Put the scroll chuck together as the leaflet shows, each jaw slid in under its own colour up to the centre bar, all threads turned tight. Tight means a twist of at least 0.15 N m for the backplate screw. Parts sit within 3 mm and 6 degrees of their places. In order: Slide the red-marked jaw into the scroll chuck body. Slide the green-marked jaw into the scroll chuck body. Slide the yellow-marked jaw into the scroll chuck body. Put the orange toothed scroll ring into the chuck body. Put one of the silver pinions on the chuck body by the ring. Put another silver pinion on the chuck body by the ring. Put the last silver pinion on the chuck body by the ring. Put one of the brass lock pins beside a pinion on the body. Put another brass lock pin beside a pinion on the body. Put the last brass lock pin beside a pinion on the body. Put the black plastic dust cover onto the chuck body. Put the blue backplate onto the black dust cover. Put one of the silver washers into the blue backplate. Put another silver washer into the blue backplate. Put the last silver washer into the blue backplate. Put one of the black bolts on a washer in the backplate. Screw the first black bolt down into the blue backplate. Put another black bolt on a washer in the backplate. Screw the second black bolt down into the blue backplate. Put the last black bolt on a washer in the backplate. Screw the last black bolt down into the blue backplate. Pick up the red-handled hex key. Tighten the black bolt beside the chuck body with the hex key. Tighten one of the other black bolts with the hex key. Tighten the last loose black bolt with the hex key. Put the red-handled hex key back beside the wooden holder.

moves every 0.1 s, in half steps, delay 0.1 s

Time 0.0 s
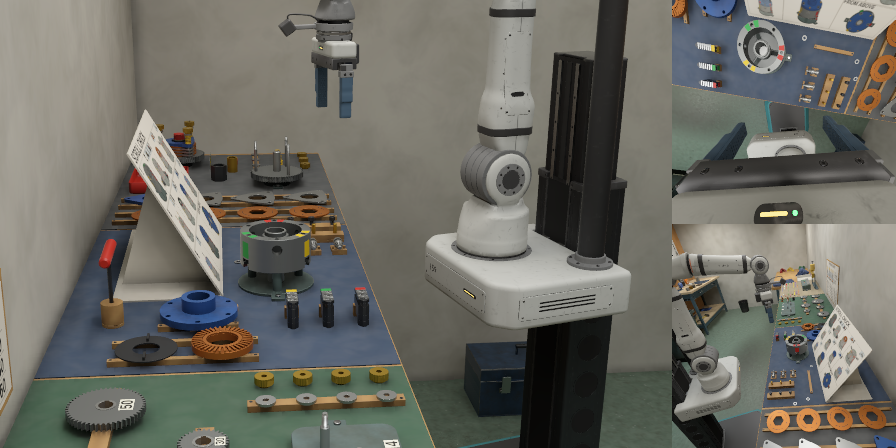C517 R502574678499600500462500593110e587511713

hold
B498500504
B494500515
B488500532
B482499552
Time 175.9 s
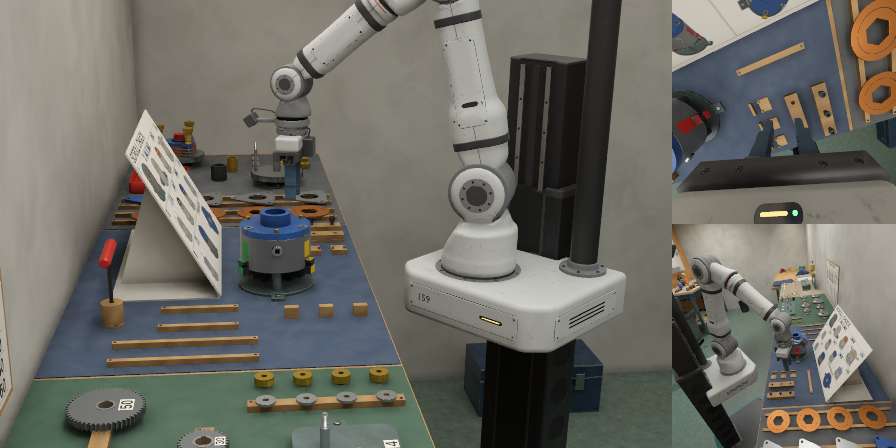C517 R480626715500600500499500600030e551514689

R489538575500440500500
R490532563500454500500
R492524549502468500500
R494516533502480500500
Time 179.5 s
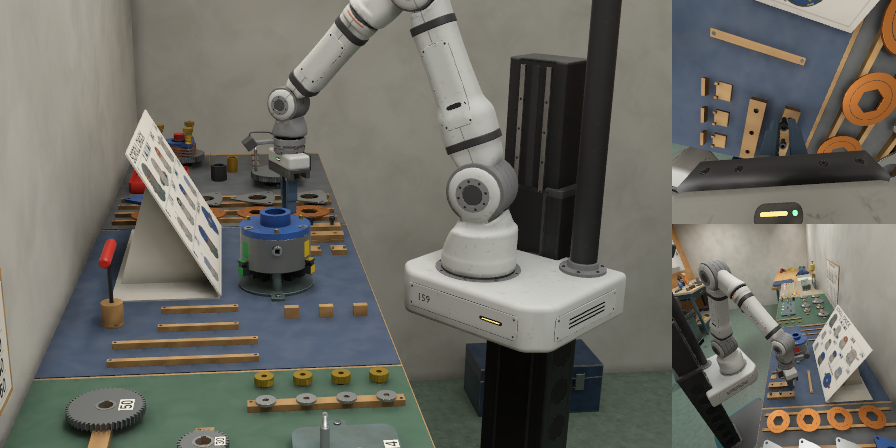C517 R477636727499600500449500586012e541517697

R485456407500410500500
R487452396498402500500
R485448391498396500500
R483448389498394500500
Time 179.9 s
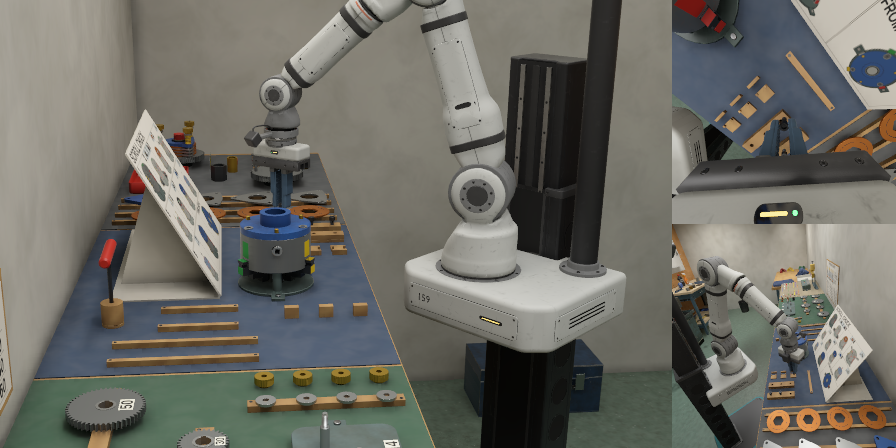C517 R475628709500600500409500542012e546515689

R483448389498394500500
R483448389498394500500
R483448389498392500500
R483450389498392500500
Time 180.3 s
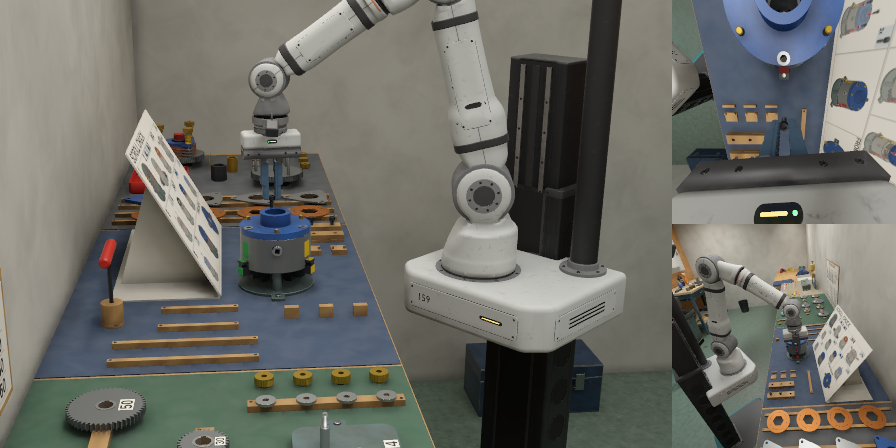C517 R471616684500600500408500461012e552513681

R483454389498396500500
R483462395498402500500
R484472401498410500500
R486486414498422500500
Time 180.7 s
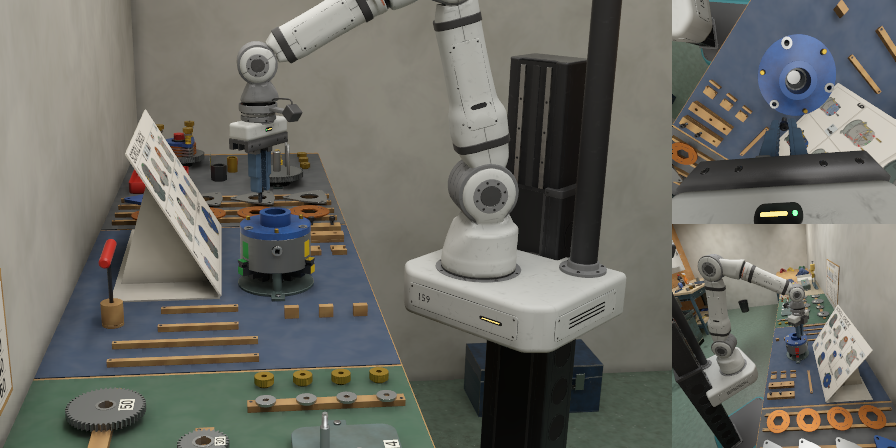C517 R468608662500600501457501410012e551513677

R489500426498434500500
R493518443498454500500
R493532457498470500500
R497534473
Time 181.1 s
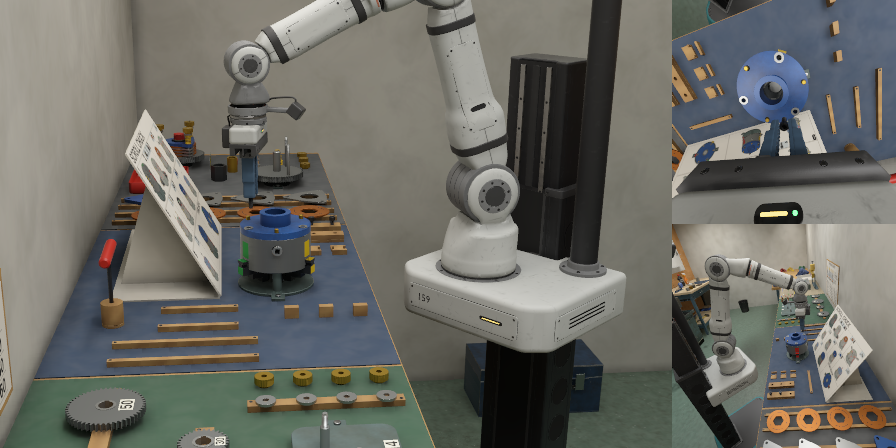C517 R465609648501600500496500400012e546515673

R498524484
R501512494500500502500
hold
hold
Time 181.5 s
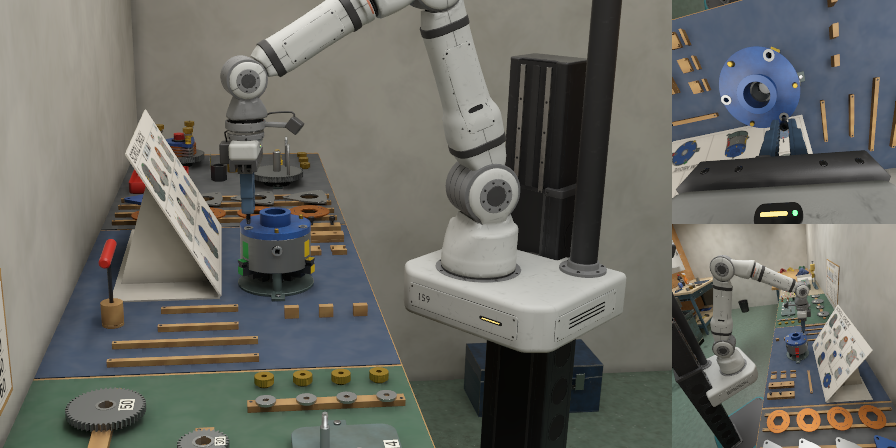C517 R465613645500600500500500400012e544515672

hold
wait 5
R500502500
R500504502504500499500
R500508502
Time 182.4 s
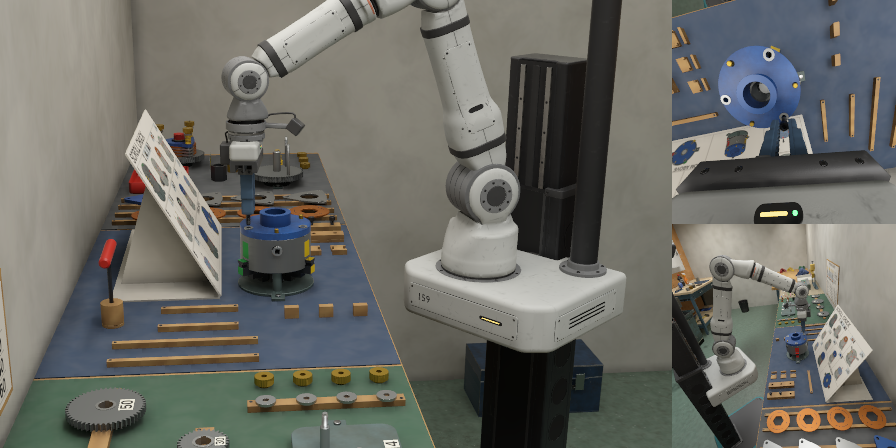C517 R465613646500600501500501400012e544516672

R500510500
R500512500
R500510500
R500510500
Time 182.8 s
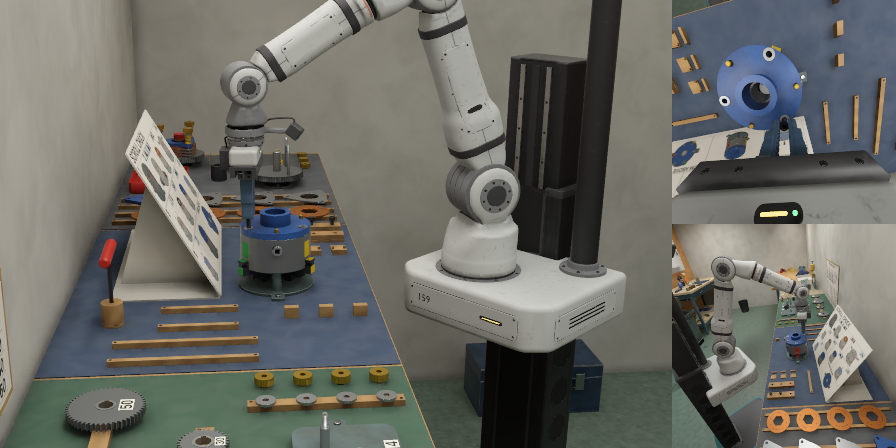C517 R465615646501600502500502400012e543516671

R500510500
R500512500
R500512500
R502512500
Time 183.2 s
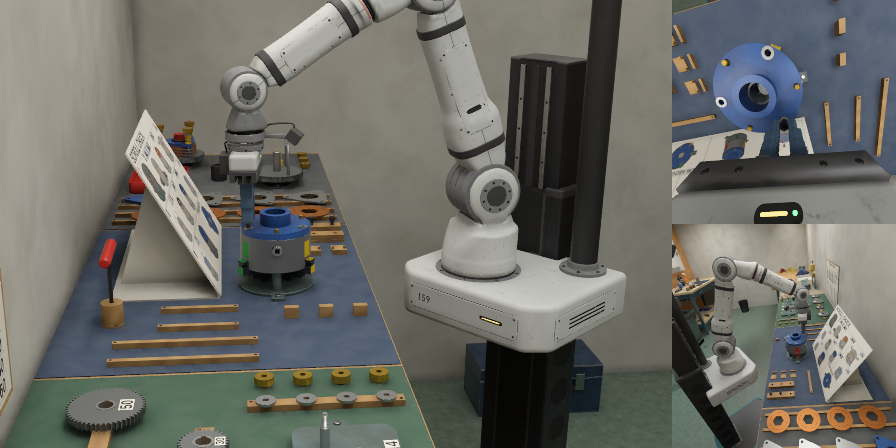C517 R465618646501600502500502400012e542516671

R502510500
R500500500
hold
hold
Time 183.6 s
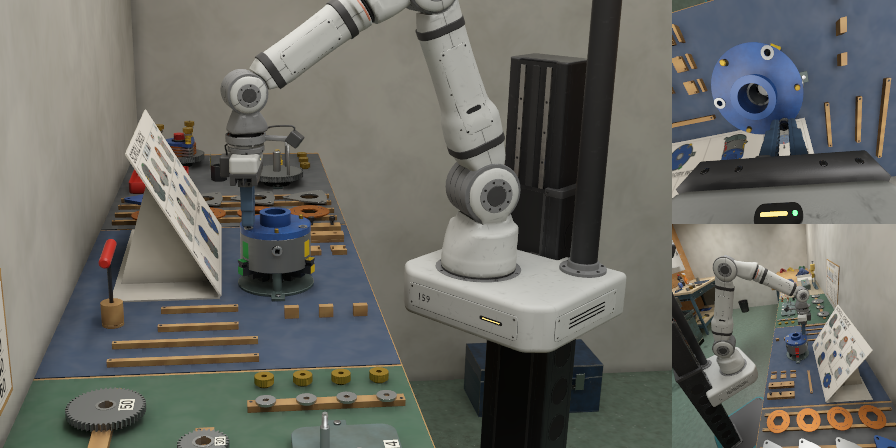C517 R465618646501600502500502400012e542516671

hold
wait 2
R500500500500548500500
R500500500500596500500
R500500500500622500500
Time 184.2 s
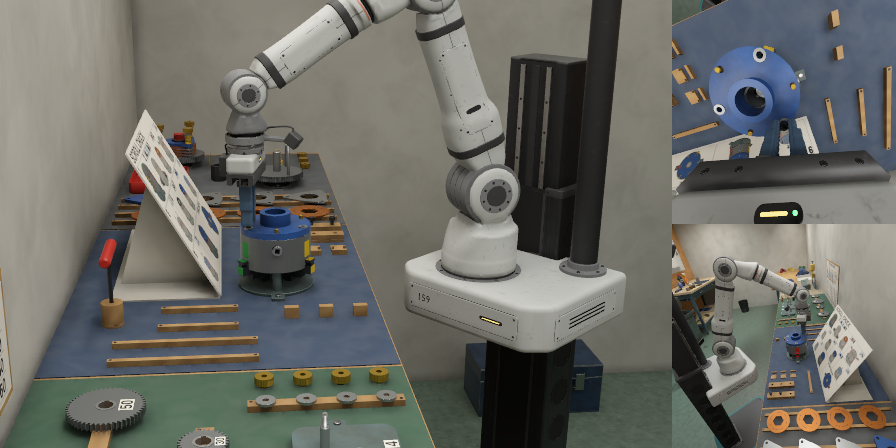C517 R465618646501600501470502405012e542516671

R500500500500624500500
R500500500500626500500
R500500500500626500500
R500500500500624500500
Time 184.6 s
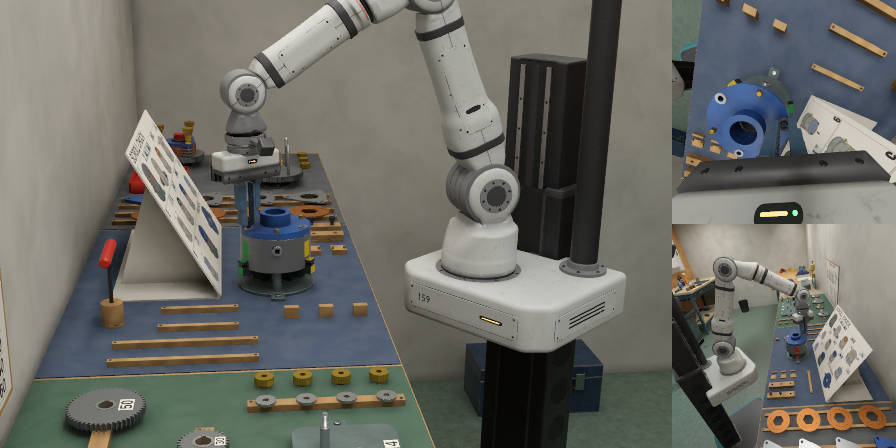C517 R465619646502600500412501452012e541516671

R500500500500624500500
R500500500500626500500
R500500500500626500500
R500500500500624500500
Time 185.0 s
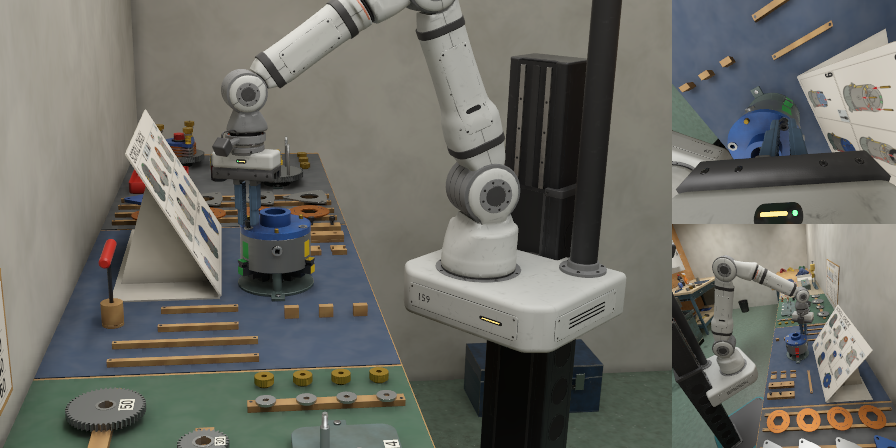C517 R465619646501600498407501536012e542516671

R500500500500624500500
R500500500500626500500
R500500500500626500500
R500500500500624500500
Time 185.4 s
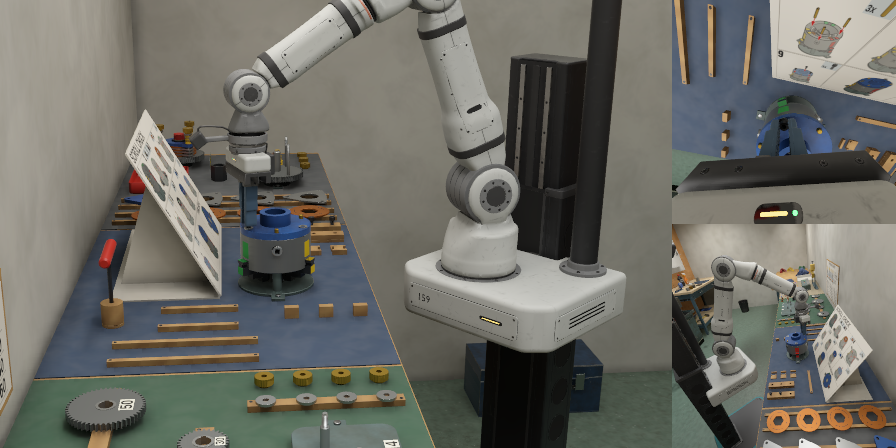C517 R465619646499600498468502595012e543516672

R500500500500624500500
R500500500500626500500
R500500500500626500500
R500500500500626500500
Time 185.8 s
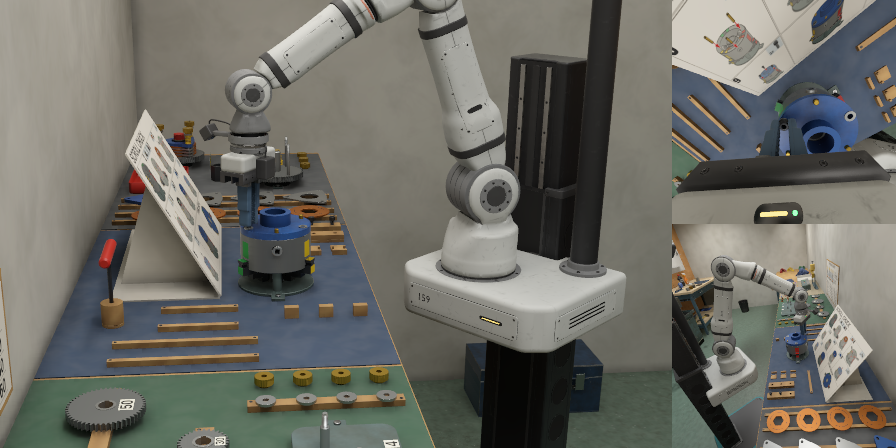C517 R465619646498600499552502585012e543516672

R500500500500624500500
R500500500500624500500
R500500500500620500500
R500500500500594500500
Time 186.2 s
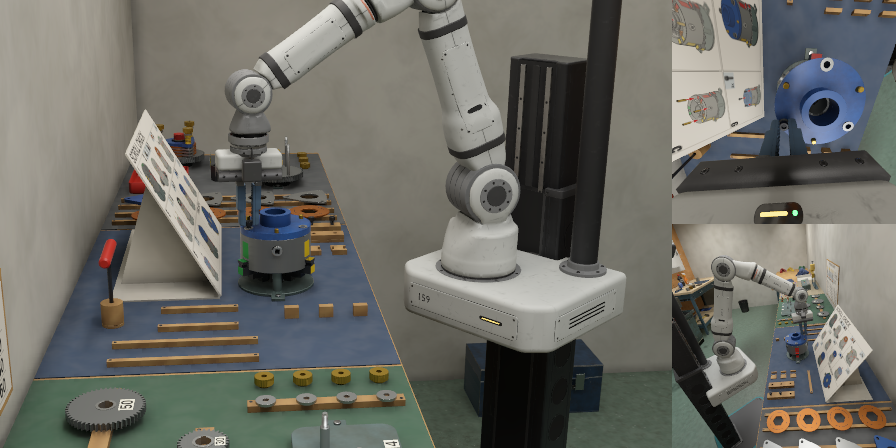C517 R465619646498600501600502506012e543516671

R500500500500564500500
R500500500500546500500
R500500500500542500500
R500500500500540500500
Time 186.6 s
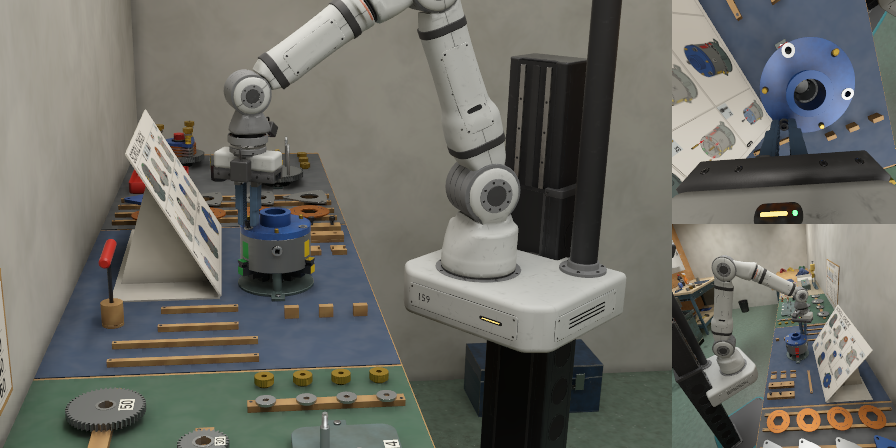C517 R465619646498600502596502471012e543516671

R500500500500546500500
R500500500500574500500
R500500500500596500500
R500500500500572500500
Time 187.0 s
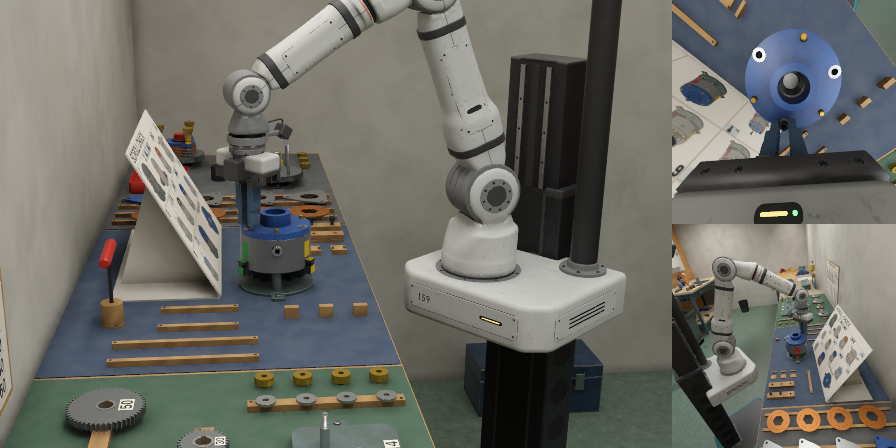C517 R465619646499600502575502434012e542516671

hold
hold
R500500500500500500500
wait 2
R500500500500500500510
R500500500500500500507
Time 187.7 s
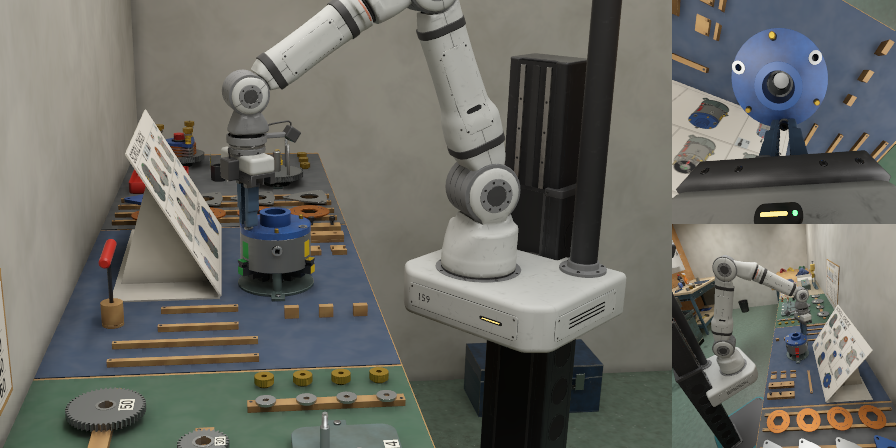C517 R465619646499600502558502419012e542516671

hold
hold
R502500500498474500500
R502500500496428498500
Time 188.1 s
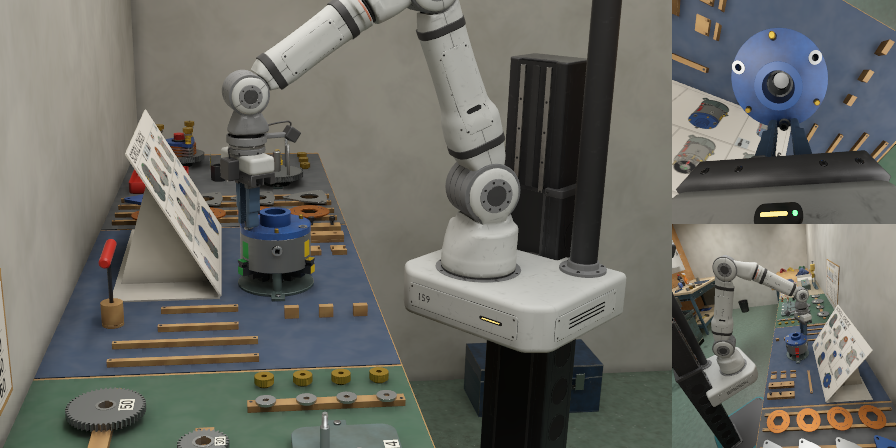C517 R465619646499600502558502419019e542516671

R500498500496390498500
R500498500498376500500
R500500500500374500500
R500500500500374500500
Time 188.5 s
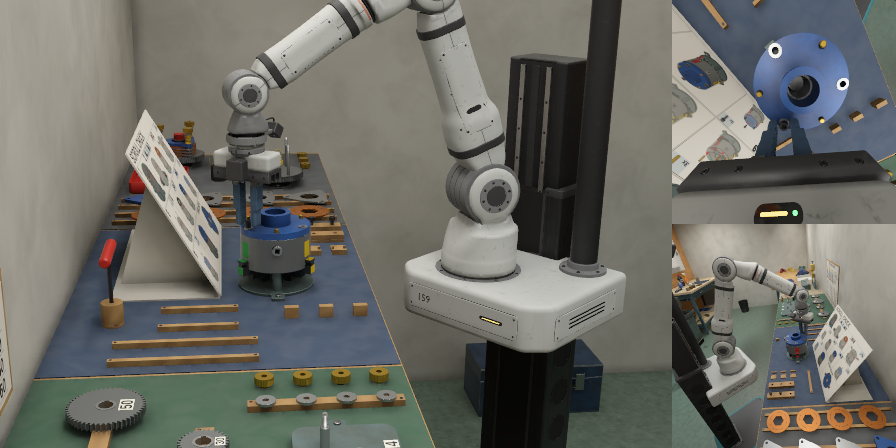C517 R465619645499600500598501480019e542516671

R500500500500372500500
R500500500500372500500
R500500500500374500500
R500500500500374498500
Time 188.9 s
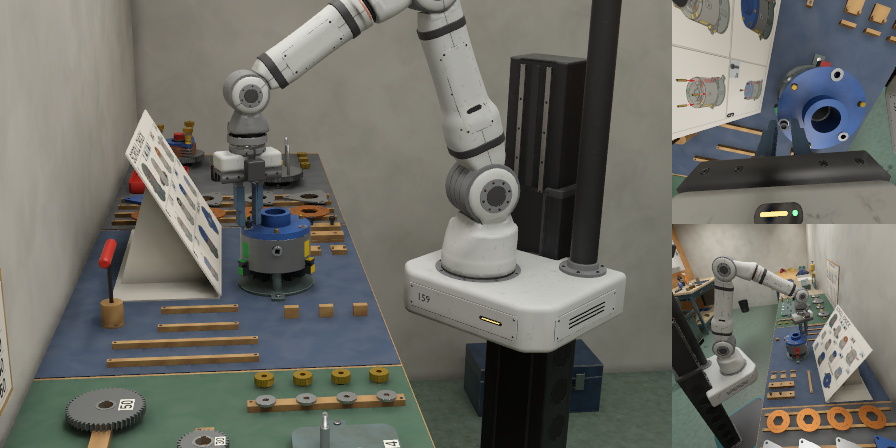C517 R465619646499600500577501563019e542516671

R500500500500374498500
R500498500500374500500
R500500500500374500500
R500500500500374500500
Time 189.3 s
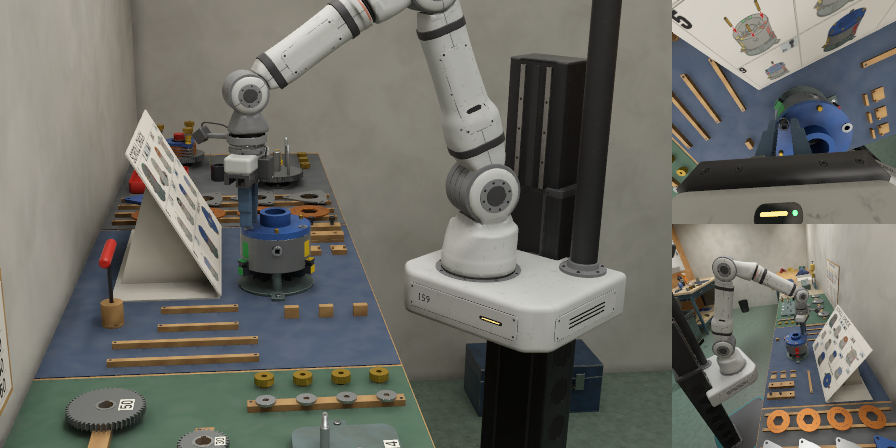C517 R465619645499600500501500600019e542516671

R500500500500374500500
R500498500500374500500
R502500502500372500500
R500500500500372500500
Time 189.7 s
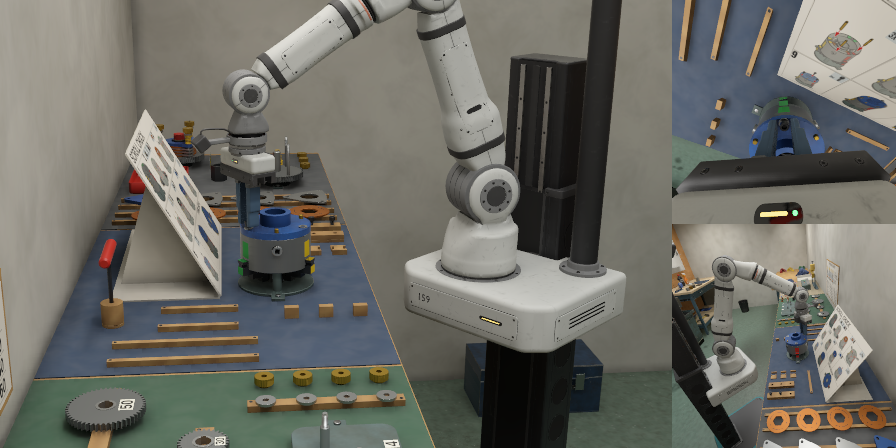C517 R465619645499600500431499572019e542516671

R500500500500374500500
R500500500500374500500
R500500500500374500500
R500500500500374500500
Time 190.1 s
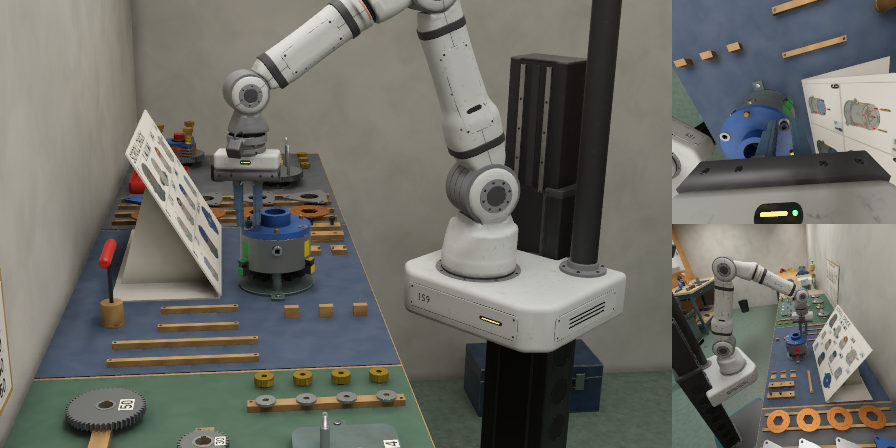C517 R465619645499600500400499492019e542516671

R500498500500374500500
R500500500500374500500
R500500500500374500500
R500500500500372500500
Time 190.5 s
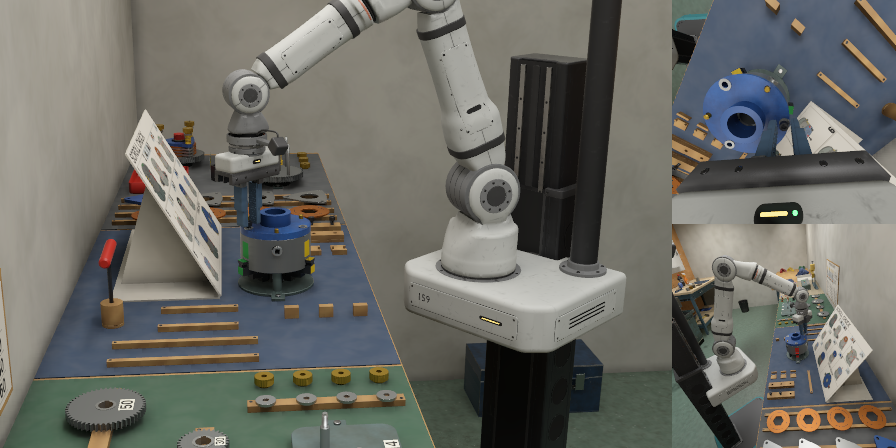C517 R465619645500600500442500418019e542516671

R500498500500400500481
R500498500500446500500
R500500500
hold
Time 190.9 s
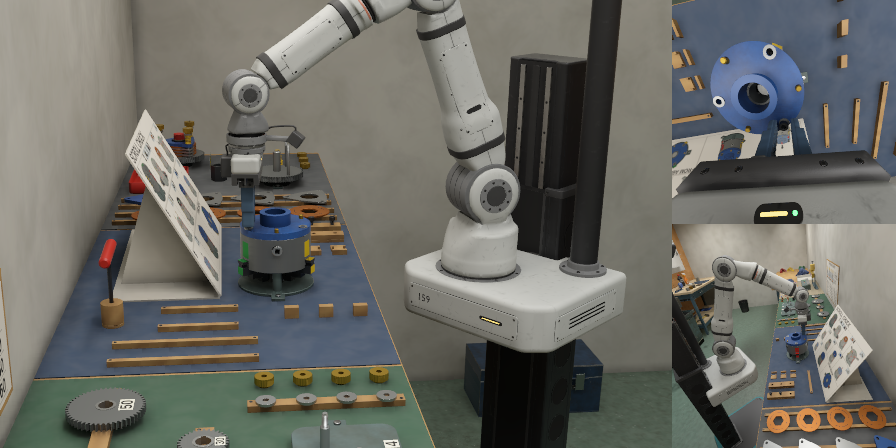C517 R465619645500600500506500400018e542516671

hold
hold
R500500500500526500500
R500500500500574500500
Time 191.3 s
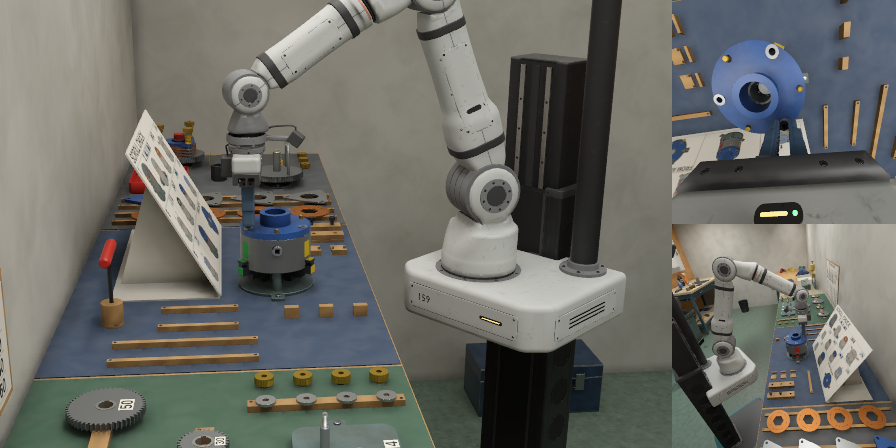C517 R465619646500600500507500400012e542516671

R500500500500610500500
R500500500500624500500
R500500500500626500500
R500500500500626500500
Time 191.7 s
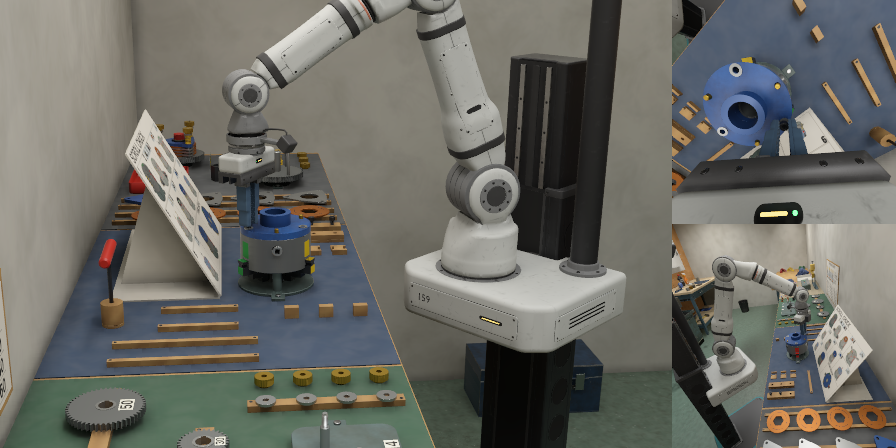C517 R465619646500600500445500416012e542516671

R500500500500626500500
R500500500502626500500
R500500500502626500500
R500500500500626500500
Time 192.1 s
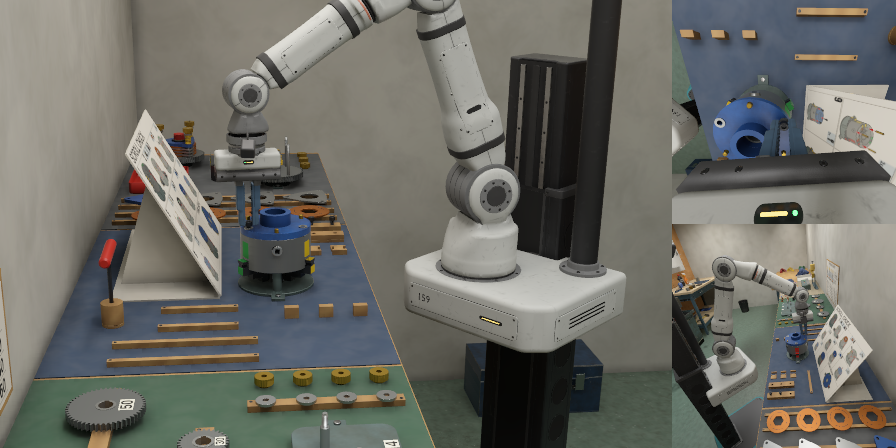C517 R465619646500600500401500489012e542516671

R500500500500628500500
R500500500500628500500
R500500500500626500500
R502500500500626502500
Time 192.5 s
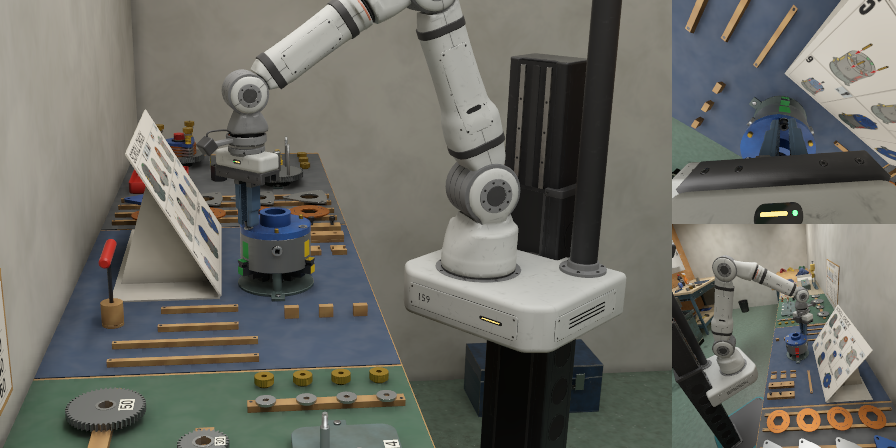C517 R465619646500600500428500570012e542516671

R502500500500626500500
R502500500500626500500
R502500500500626500500
R502500500500626500500
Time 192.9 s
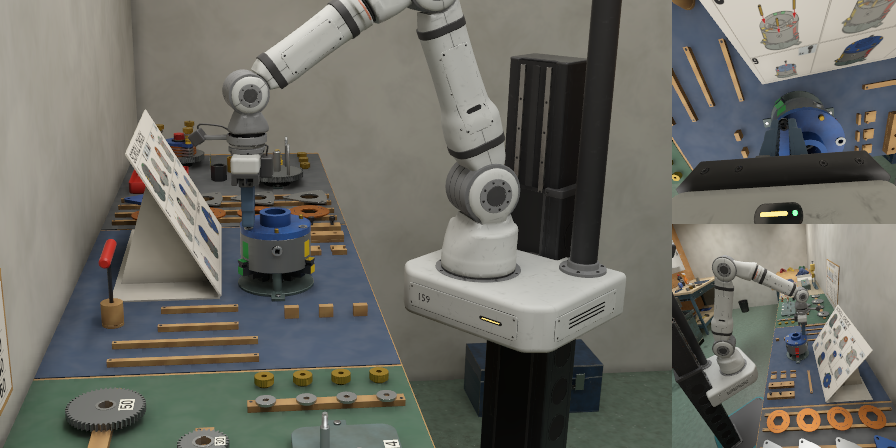C517 R465619646499600500519500598012e542516671

R502500500500626500500
R502500500500626500500
R500500500500626500500
R500500500500626500500
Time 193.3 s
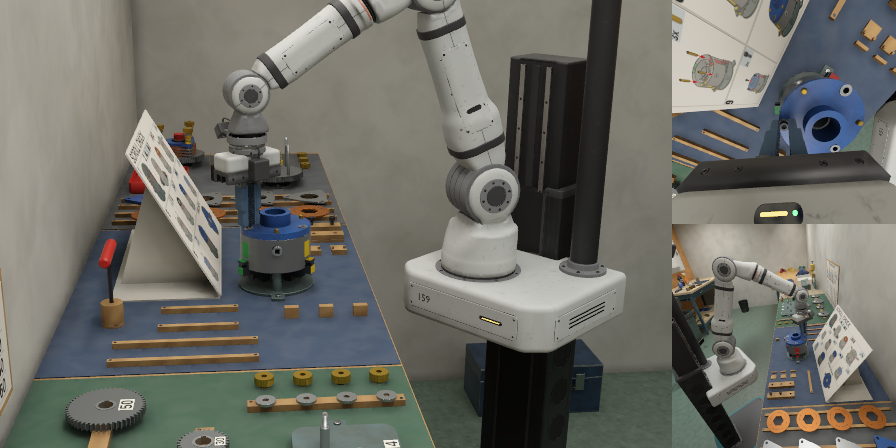C517 R465619646499600500582500557012e542516671

R500500500500626500500
R500502500500628500500
R500502500500628500500
R500502500500626500500
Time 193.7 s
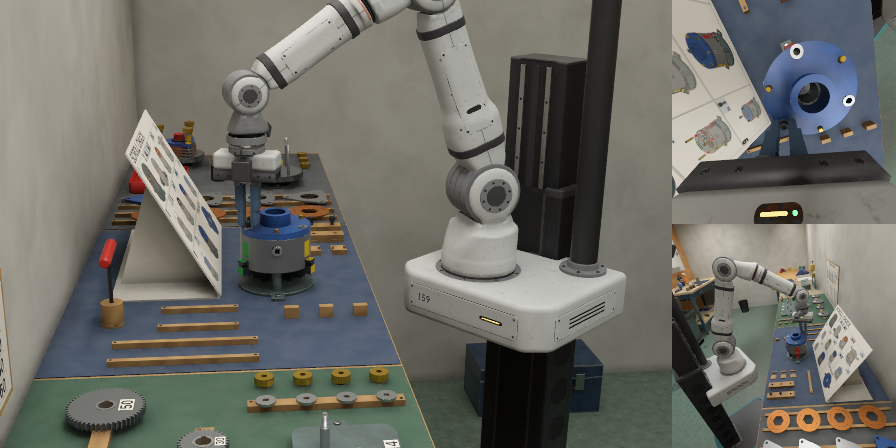C517 R465619646500600500596500473012e542516671

R500500500500600500500
R500500500500554500500
hold
hold
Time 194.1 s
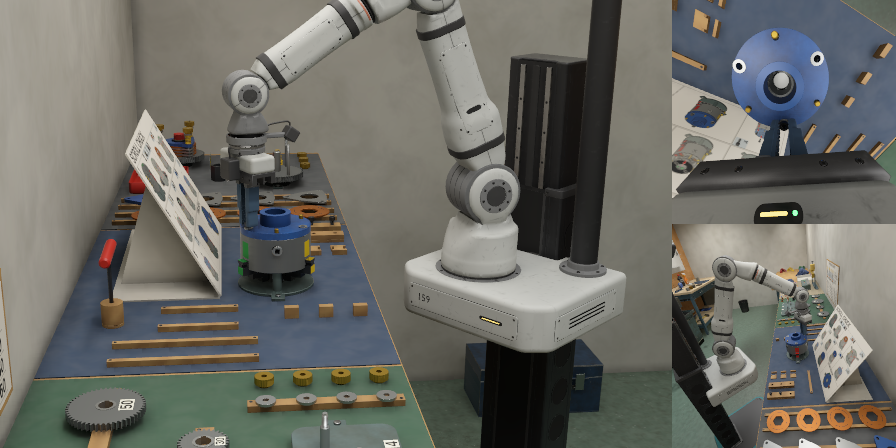C517 R465619646500600500559500419012e542516671

hold
R500500500500500500510
R500500500500500500507
hold
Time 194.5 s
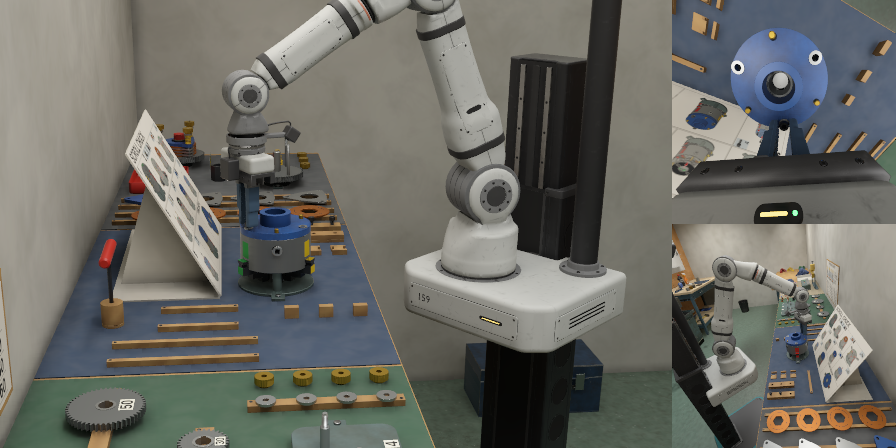C517 R465619646500600500558500419020e542516671

hold
R500500500500472500500
R500500500500426500500
R500500500500390500500
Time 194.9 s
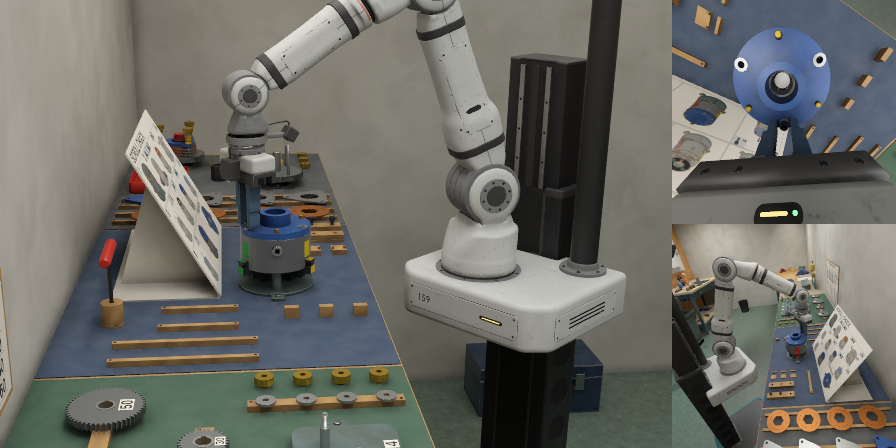C517 R465619646500600500568500427019e542516671

R500500500500376500500
R500500500500374500500
R500500500500374500500
R502500500500374500500
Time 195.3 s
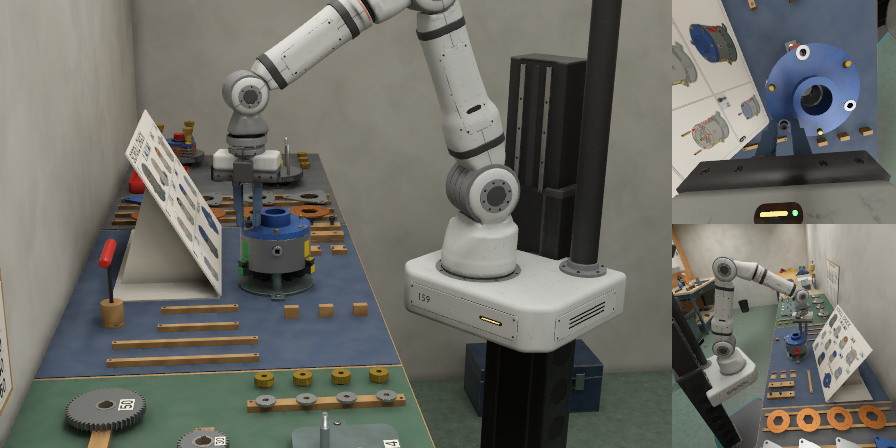C517 R465619646499600500600500503019e542516671

R502500500500374500500
R500500500500374498500
R500500500500374498500
R500500500500374500500
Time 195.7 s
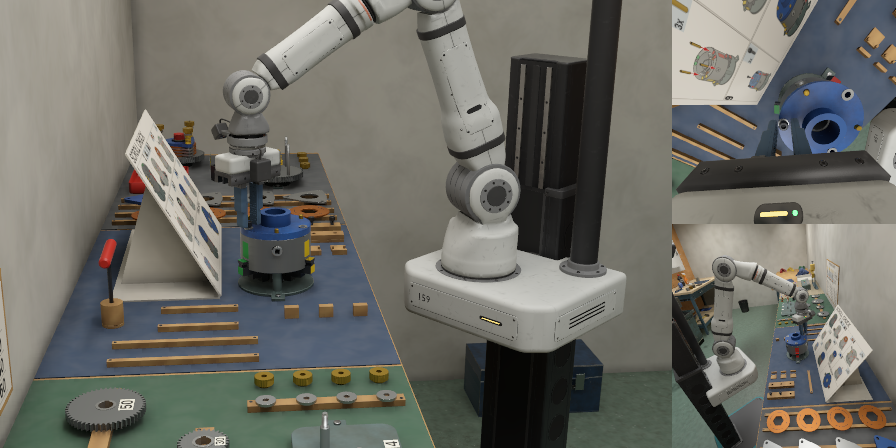C517 R465619646500600501562500579019e542516671

R500498500498374500500
R500498500500374500500
R498500500500374500500
R500500500500374500500
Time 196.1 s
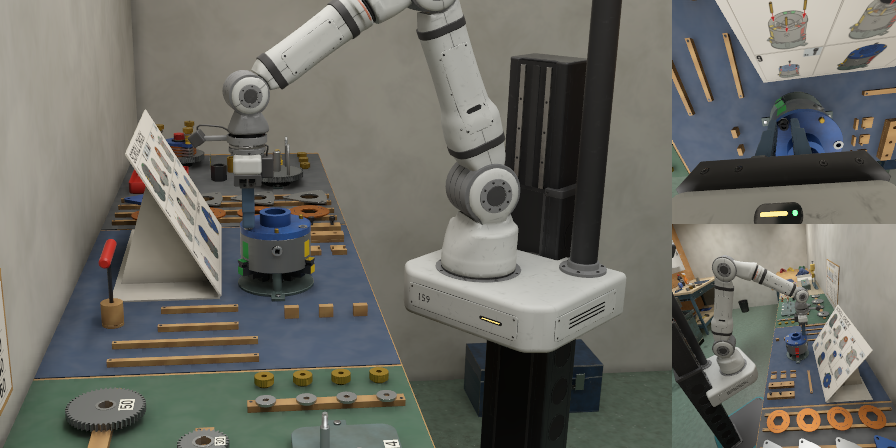C517 R465619646499600500479500598019e542516671

R500500500500376500500
R500500500500376500500
R500500500500374500500
R500500500500374500500
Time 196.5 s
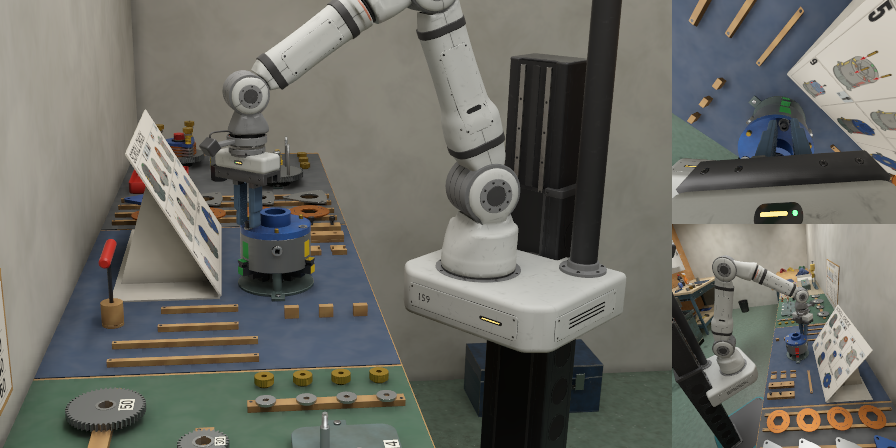C517 R465619645499600500411500546019e542516671

R500500500500374500500
R500500500500374500500
R502498500500374500500
R500498502500374500500
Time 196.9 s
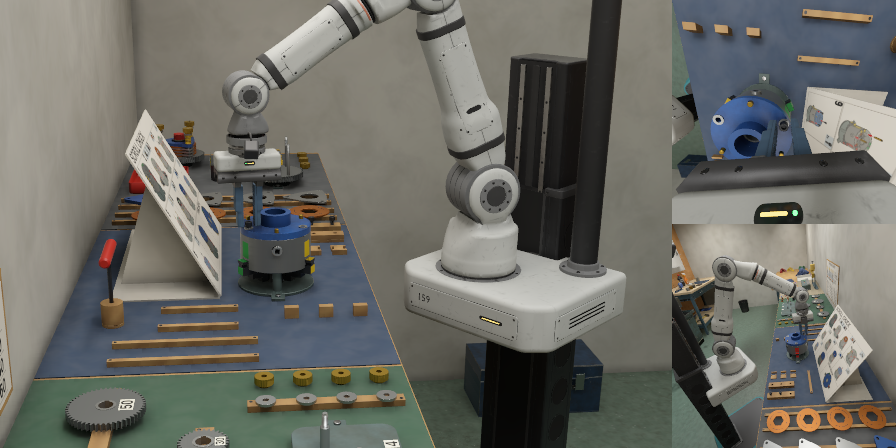C517 R465619645500600500408500461019e542516671

R500500500500374500500
R500500500500374500500
R500500500500374500500
R500500500500400500481
